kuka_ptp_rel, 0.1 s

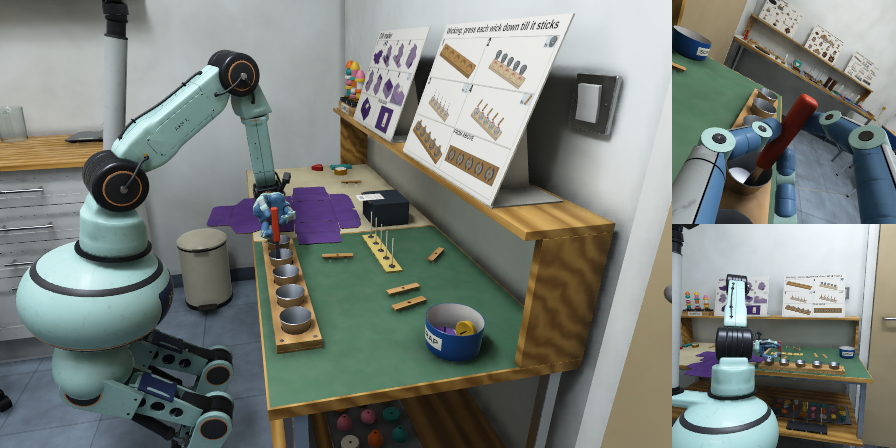R joints -26 38 124 -66 100 -95, 314 -74 112, 1 -100 4, -100 -1 0, 26, tips 0 -11 147, 20 15 148, -22 15 148. Torso joints 152. Base. Camera 249 -1063 503, 19 91 -38, 98 -21 -1

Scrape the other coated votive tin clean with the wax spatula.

PTP_REL {A1 0.97, A2 -0.39, A3 1.63, A4 -0.78, A5 -0.75, A6 1.03}
GRIP(11.0)
